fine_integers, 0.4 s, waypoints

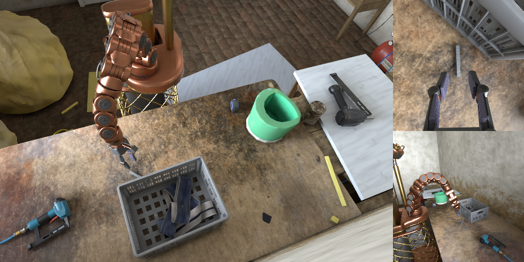R 545 -195 121, 37 16 -92, 68 -72 15, 38. Camera 1072 -103 1236, -46 20 -87, 34 94 4
54541,-19470,12080,-28351,-11728,-6415,3760

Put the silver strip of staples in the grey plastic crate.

58264,-17805,2451,-28344,-11734,-6413,3759
